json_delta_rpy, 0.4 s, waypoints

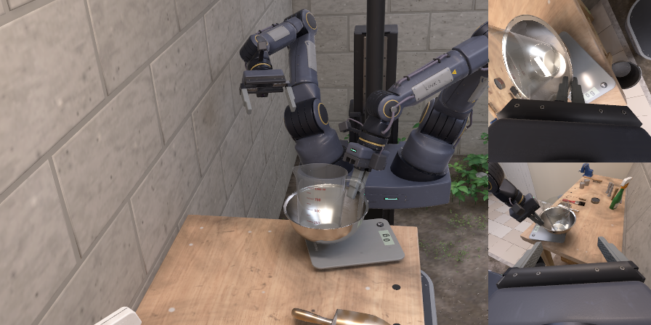R 287 -262 279, 83 34 -45, 43 -89 12, 110. L 454 -36 125, 34 -29 -90, -69 57 -44, 6. Camera 1639 22 866, -85 -23 -48, -22 97 -9

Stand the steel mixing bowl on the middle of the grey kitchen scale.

{"right": {"position": {"x": -0.1, "y": 0.4, "z": 0.0}, "rotation": {"roll": -0.1, "pitch": 0.0, "yaw": -0.1}}, "left": {"position": {"x": -12.1, "y": 42.0, "z": -0.1}, "rotation": {"roll": -0.3, "pitch": -0.4, "yaw": 1.0}, "grip": 0.00}}
